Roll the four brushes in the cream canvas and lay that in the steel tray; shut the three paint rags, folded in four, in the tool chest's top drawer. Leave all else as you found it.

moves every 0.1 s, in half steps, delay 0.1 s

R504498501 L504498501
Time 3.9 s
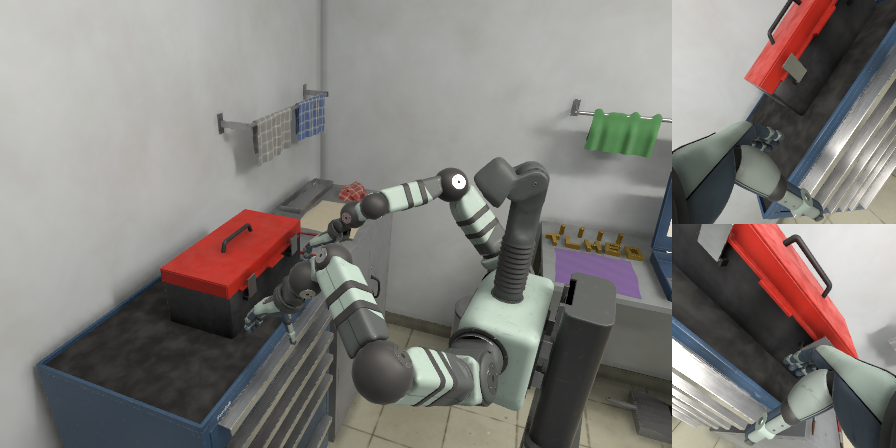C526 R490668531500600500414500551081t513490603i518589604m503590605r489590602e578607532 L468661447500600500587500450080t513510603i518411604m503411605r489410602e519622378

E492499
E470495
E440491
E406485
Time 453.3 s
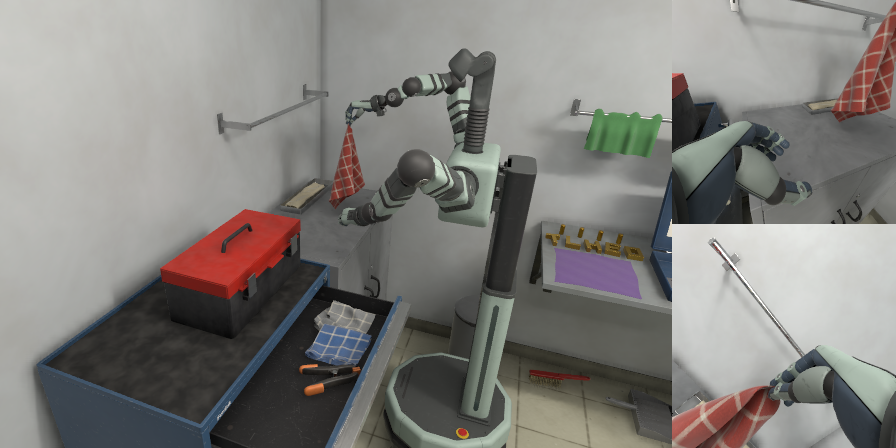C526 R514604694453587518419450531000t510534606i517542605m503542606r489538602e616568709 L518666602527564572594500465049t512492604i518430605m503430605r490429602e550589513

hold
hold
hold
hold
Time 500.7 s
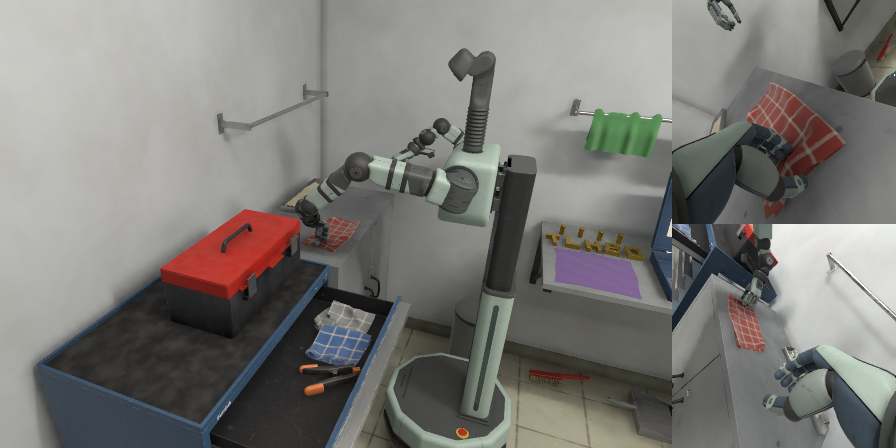C526 R566664710480598495405479476022t513522604i518557605m503556605r489557603e659643727 L488703630500600500457500410033t513484604i518438605m504438605r490437602e519611579

L501506497
hold
L501502497
hold
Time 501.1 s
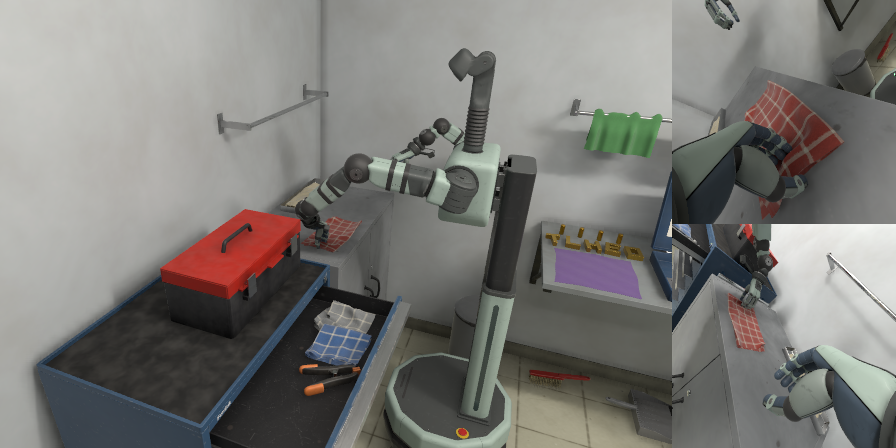C526 R566664710480598495405479476022t513522604i518557605m503556605r489557603e659643727 L488704630500600500457500410032t513484604i518438605m504438605r490437602e519612579

hold
Lt500499500i500501500m500501500r500501500
Lt500496500i500504500m500504500r500504500
Lr500504500
Lt500496500i500504500m500504500r500504500
Lt500497500i500504500m500504500r500504500
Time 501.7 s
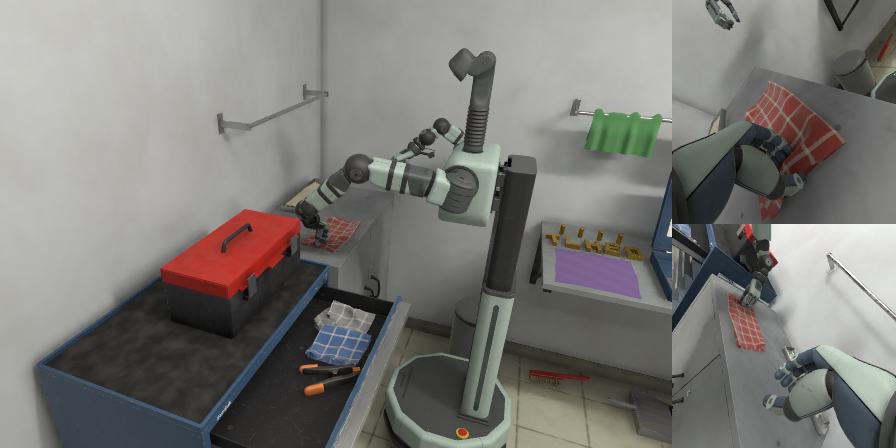C526 R566664710480598495405479476022t513522604i518557605m503556605r489557603e659643727 L488704630500600500457500410026t513480604i518441605m504442605r490441602e519613579

Lt500497500i500504500m500504500r500504500
Lt500497500i500504500m500504500r500504500
Lt500497500i500504500m500504500r500504500
Lt500496500i500504500m500504500r500504500
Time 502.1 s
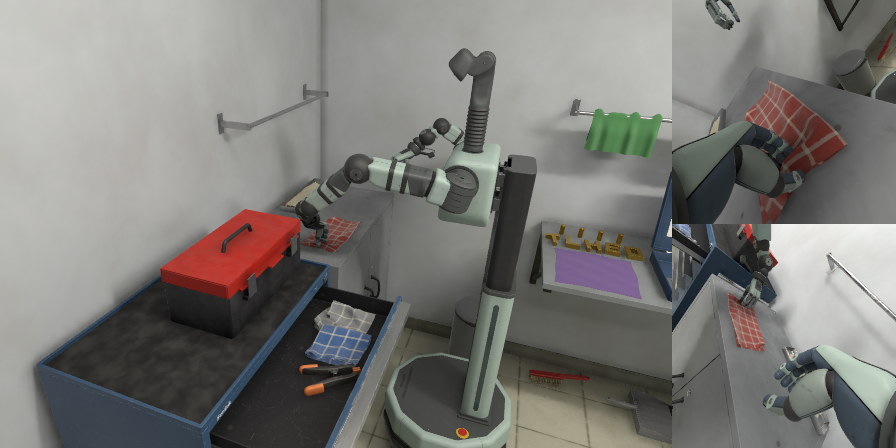C526 R566664710480598495405479476022t513522604i518557605m503556605r489557603e659643727 L488704630500600501457500410019t513477604i518445605m504446605r490445602e519613579

Li500504500m500504500r500504500
Lt500496500i500505500m500504500r500504500
Lt500496500i500505500m500504500r500504500
Lt500496500i500506500m500504500r500504500
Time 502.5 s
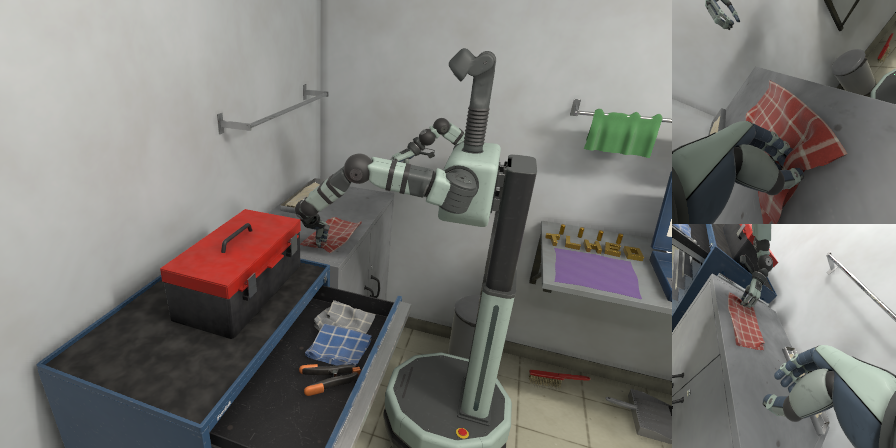C526 R566664710480598495405479476022t513522604i518557605m503556605r489557603e659643727 L488704630500600500457500410010t513474604i518449606m504452605r490451602e519613579

Lt500495500i500506500m500504500r500504500
Lt500495500i499507499m500504500r500505500
Lt500495500i499507499m500505500r500505500
Lt500494500i500507499m500505500r500505500
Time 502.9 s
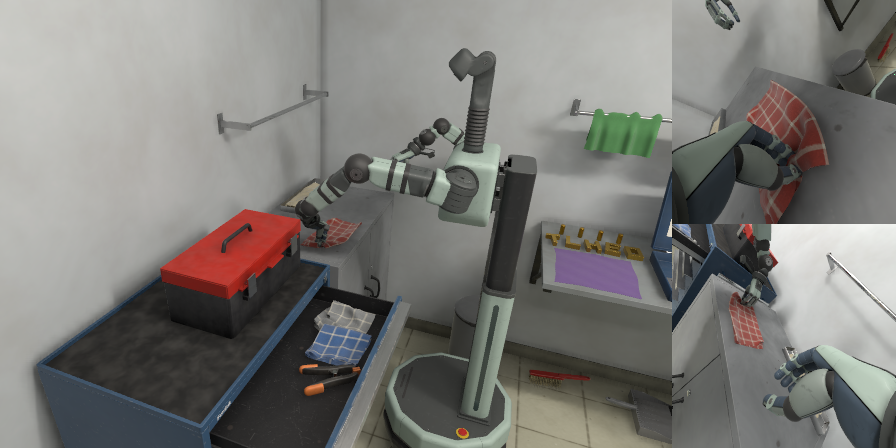C526 R566664710480598495405479476022t513522604i518557605m503556605r489557603e659643727 L488704630500600500457500410002t512470605i518454606m504456605r490455602e519613579

Lt500493499i500507498m500505500r500505500
Lt500492499m500505500r500504500
Lt501488496i499507497m500503498
Lt502479493i498511496m500505497
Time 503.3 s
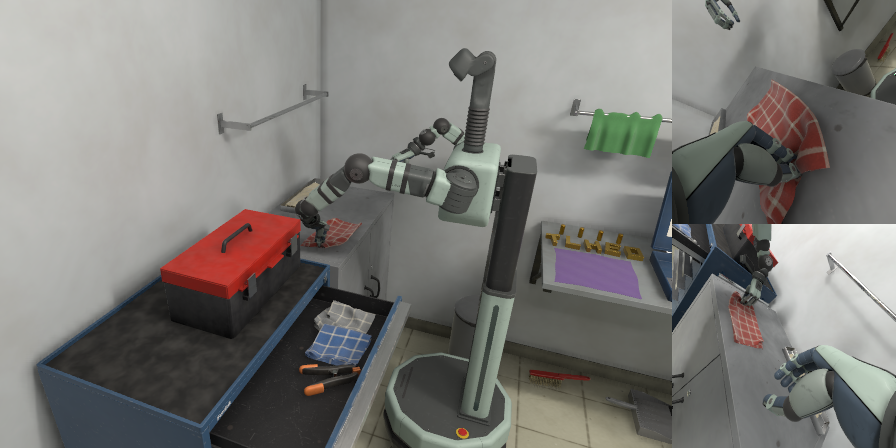C526 R566664710480598495405479476022t513522604i518557605m503556605r489557603e659643727 L488704630500600500457500410000t512470606i518458605m503459606r489461602e519613579

Lt504471488i498515493m501508495
Lt504472488m501508496
hold
R501498497
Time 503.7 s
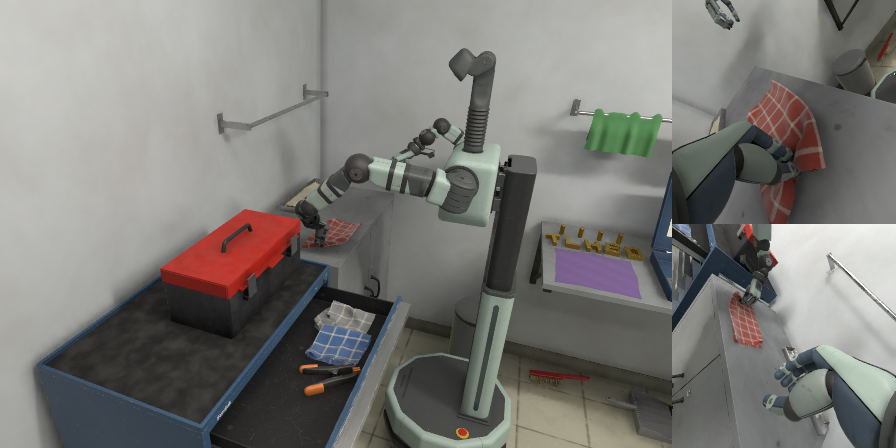C526 R566664710480598495405479476022t513522604i518557605m503556605r489557603e659643727 L488704630500600500457500410000t512469606i517457606m505459606r490462602e519613579

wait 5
L503500497
L503496497
L502490499
L503484501
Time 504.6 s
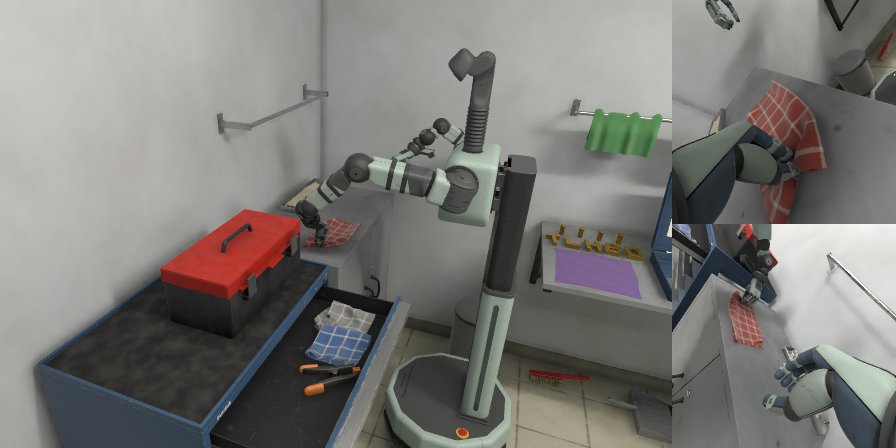C526 R566664710480598495405479476022t513522604i518557605m503556605r489557603e659643727 L488704630500600500457500410000t511469606i517457606m504459606r490462602e519612579

L505480502
L506480504
L504478505e502488495
L506476504
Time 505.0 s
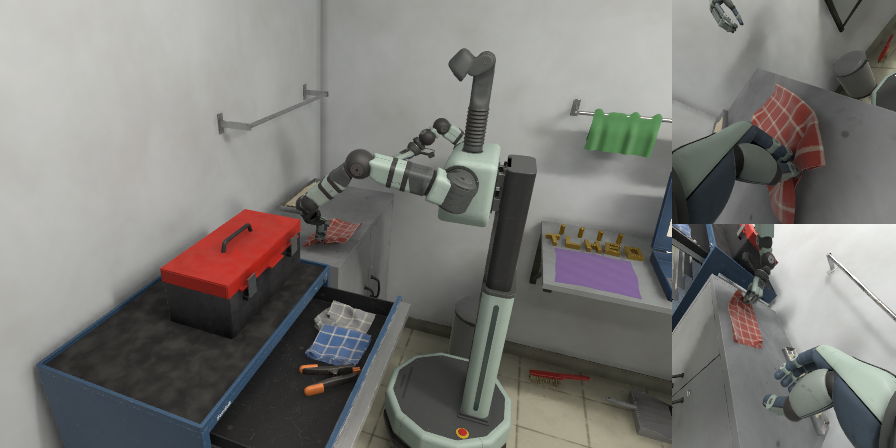C526 R566664710480598495405479476022t513522604i518557605m503556605r489557603e659643727 L489700631500600500457500410000t511468606i517457606m504459606r490462602e520609580

L506474504
L504474505
L503480503
L503486501
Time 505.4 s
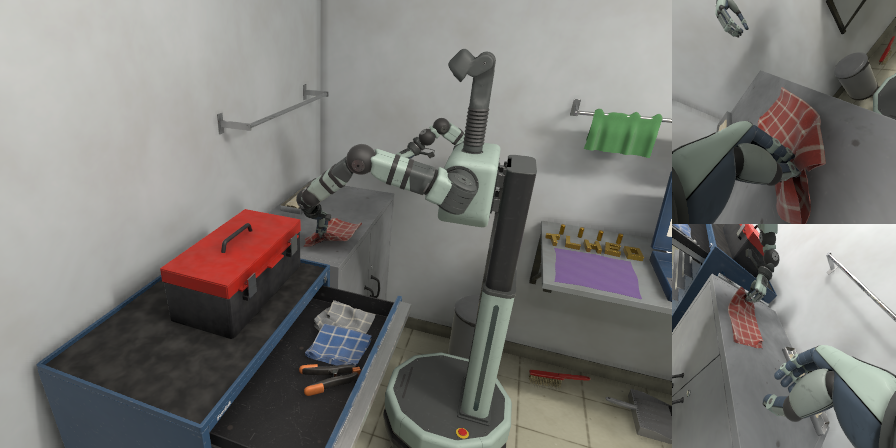C526 R566664710480598495405479476022t513522604i518557605m503556605r489557603e659643728 L489695632500600500457500410000t511468606i517457606m504459606r490462602e520605579

L504492499
hold
hold
hold
L503490501
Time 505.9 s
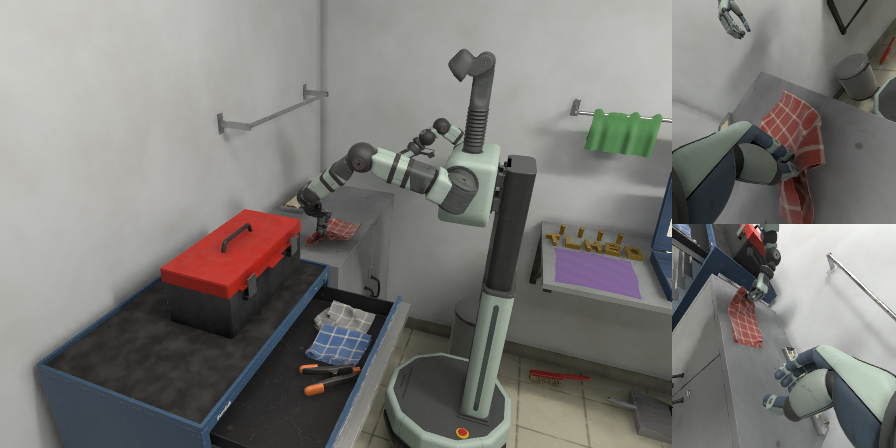C526 R566664710480598495405479476022t513522604i518557605m503556605r489557603e659643728 L489693633500600500457500410000t511468606i517457606m504459606r490462602e521604579

L505478507
L509466512
L511458513500502500500
L510452515
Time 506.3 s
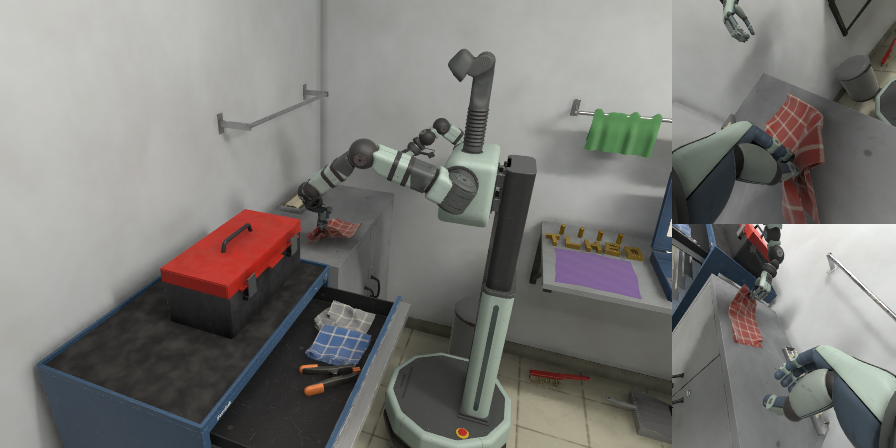C526 R566664710480598495405479476022t513522604i518557605m503556605r489557603e659643727 L491687635500600500457500410000t511468606i517457606m504459606r490462602e523599580

L510452515500502500500
L510454515
L510452515
L510450515500502500500
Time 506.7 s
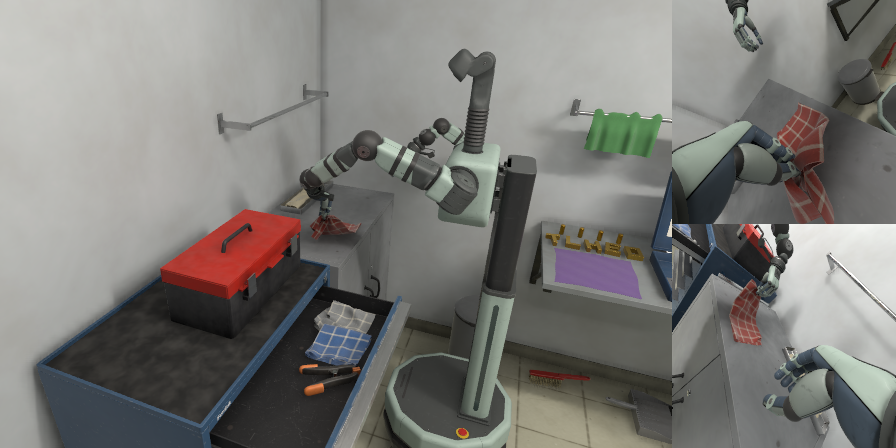C526 R566664710480598495405479476022t513522604i518557605m503556605r489557603e659643728 L492678639500600500456500410000t511468606i517457606m504459606r490462602e525595580

L511450513
L512446508500502500500
L513444506502504499500
L513442506
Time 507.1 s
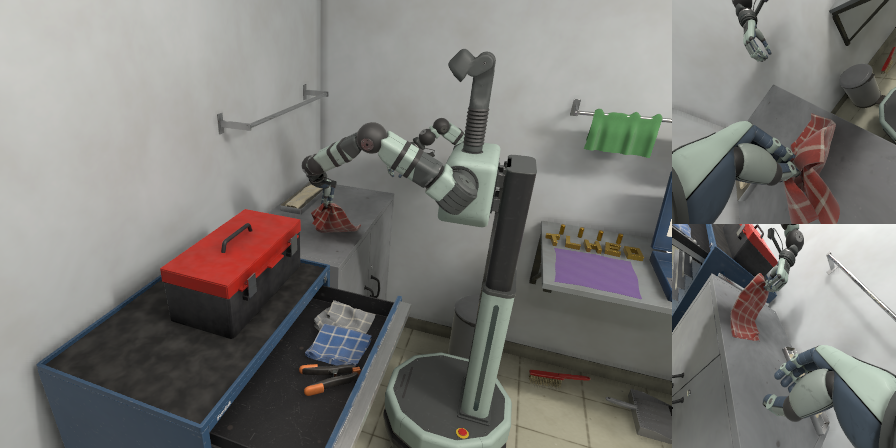C526 R566664710480598495405479476022t513522604i518557605m503556605r489557603e659643728 L495666642500600500454500411000t511468606i517457606m504459606r490462602e528588580

L513442506500502500500
L515442505500504500500
L515442505
L513442506500502500500
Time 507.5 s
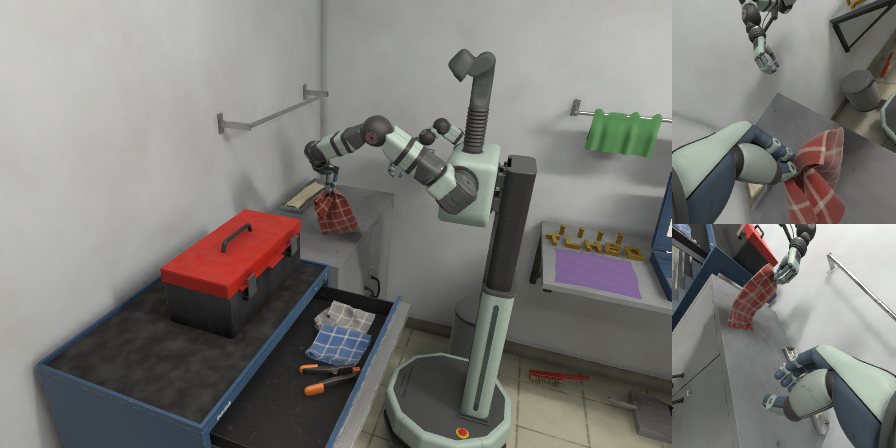C526 R566664710480598495405479476022t513522604i518557605m503556605r489557603e658643728 L498653644500600500452500412000t511468606i517457606m504459606r490462602e532582578

L512442504500502500500
L515444501500504500500
L516444498
L519446493500502500500
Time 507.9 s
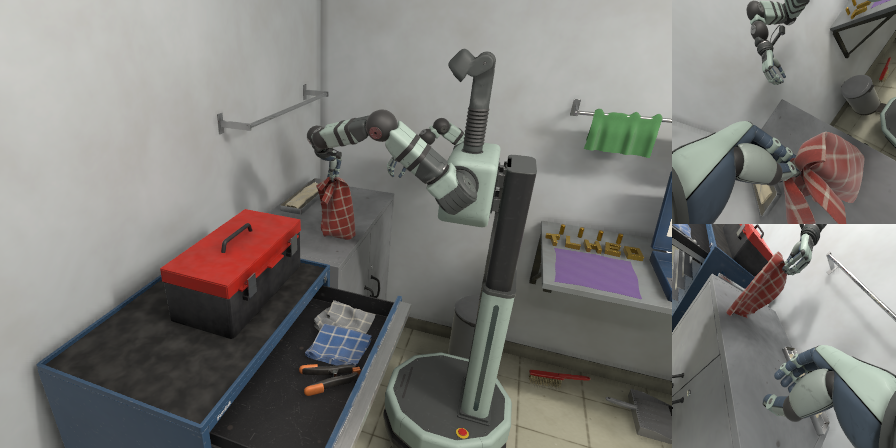C526 R566664710480598495405479476022t513522604i518557605m503556605r489557603e659643728 L500641645500600500450500413000t511468606i517457606m504459606r490462602e535578576

L522448489500502500500
L523450487
L523450487500504500500
L521448488
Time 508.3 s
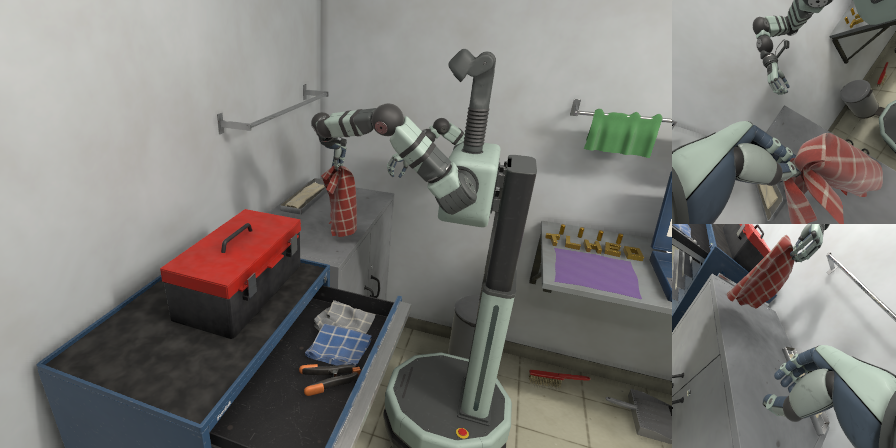C526 R566664710480598495405479476022t513522604i518557605m503556605r489557603e659643728 L504631643500600500450499414000t511468606i517457606m504459606r490462602e538574574

L521448488
L523450487502502499500
L523452487
L517460489500502500500
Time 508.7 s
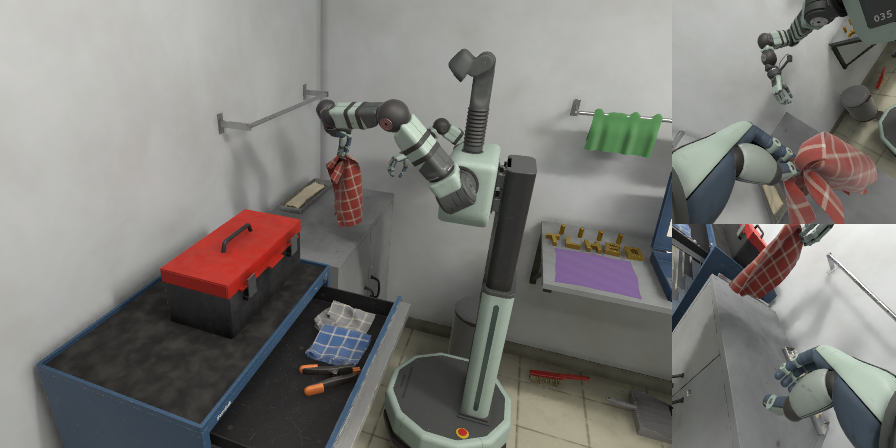C526 R566664710480598495405479476022t513522604i518557605m503556605r489557603e658643728 L509619641500600500448500415000t511468606i517457606m504459606r490462602e542569569

L512472491
L506484493499502498500
hold
L501500497500500500500
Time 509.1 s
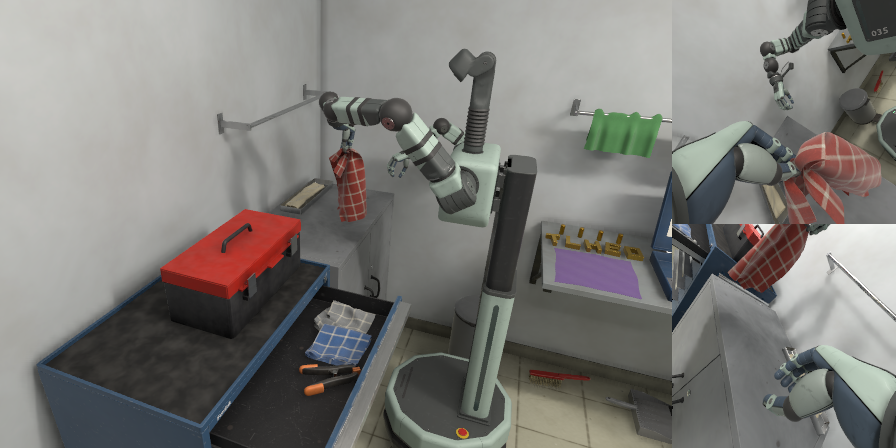C526 R566664710480598495405479476022t513522604i518557605m503556605r489557603e658643728 L511616640500600500447500415000t511468606i517457606m504459606r490462602e542569567

hold
hold
hold
hold
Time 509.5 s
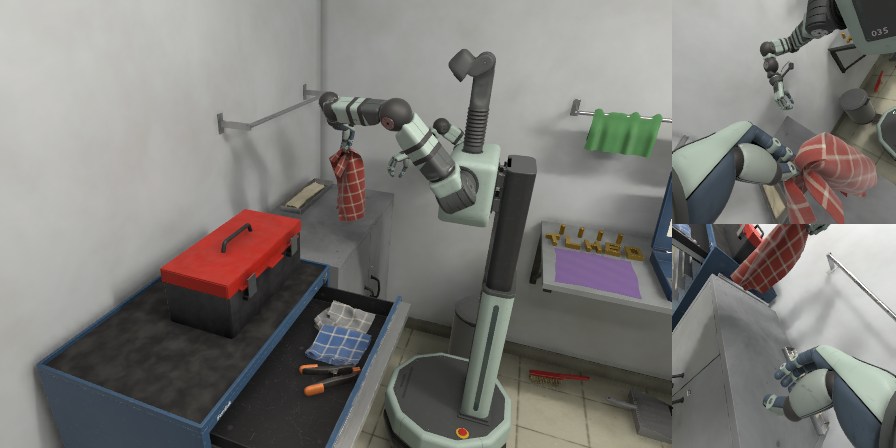C526 R566664710480598495405479476022t513522604i518557605m503556605r489557603e658643728 L511616640500600500447500415000t511468606i517457606m504459606r490462602e542569568

hold
hold
hold
hold
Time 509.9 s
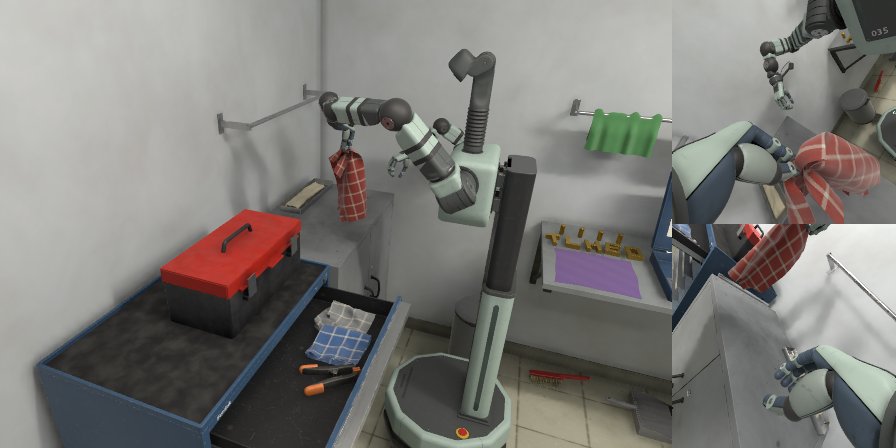C526 R566664710480598495405479476022t513522604i518557605m503556605r489557603e658643728 L511616640500600500447500415000t511468606i517457606m504459606r490462602e542569568

L502498495
hold
hold
hold
